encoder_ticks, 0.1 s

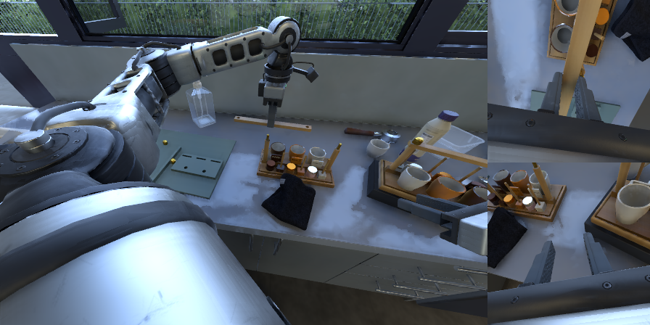R joints 101 46 -118 108 -86 14 -4, 502 -53 123, 40 71 -58, 87 -49 0, 41. L joints 91 61 -78 95 -89 102 -23, 458 330 175, 0 0 -100, -84 -54 0, 19. Torso joints 413. Base. Head 48 45. Camera 95 60 439, 48 52 -71, 74 -67 0
3195,2570,705,3276,1074,2204,2005,41,3079,2738,1158,3125,1037,3208,1781,19,413,0,0,2048,2590,2560

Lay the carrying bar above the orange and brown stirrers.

3195,2571,705,3276,1075,2204,2004,41,3080,2640,1157,3090,1030,3209,1857,9,413,0,0,2048,2589,2560
